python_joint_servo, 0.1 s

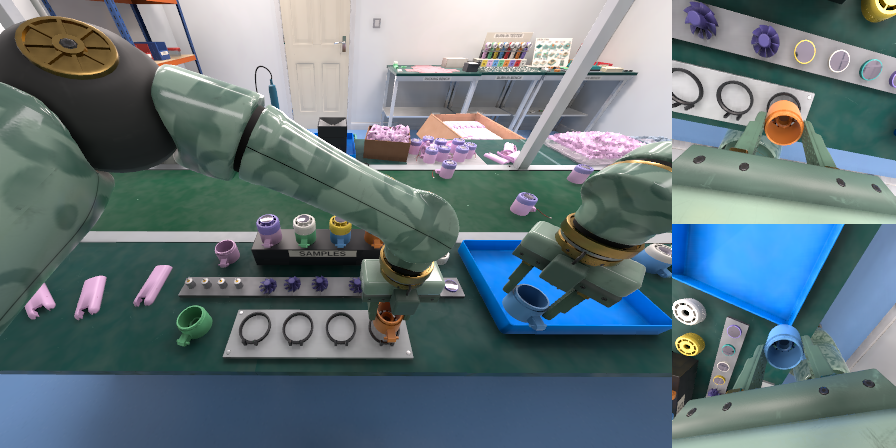R joints 140 73 -119 129 -114 104 -108, 424 -319 119, -1 1 -100, -79 -62 1, 48. L joints 132 -10 -116 95 136 -71 111, 422 -94 73, -1 0 -100, 0 -100 0, 49. Torso joints 168. Base. Head 0 42. Camera 232 0 455, 74 0 -67, 0 -100 0
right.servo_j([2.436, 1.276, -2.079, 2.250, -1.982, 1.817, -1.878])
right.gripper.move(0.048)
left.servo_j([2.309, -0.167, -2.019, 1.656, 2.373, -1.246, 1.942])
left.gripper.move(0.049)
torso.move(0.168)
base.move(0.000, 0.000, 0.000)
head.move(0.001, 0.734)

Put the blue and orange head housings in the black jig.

right.gripper.move(0.040)
left.servo_j([2.282, -0.172, -2.034, 1.657, 2.339, -1.228, 1.931])
left.gripper.move(0.040)
head.move(0.003, 0.733)
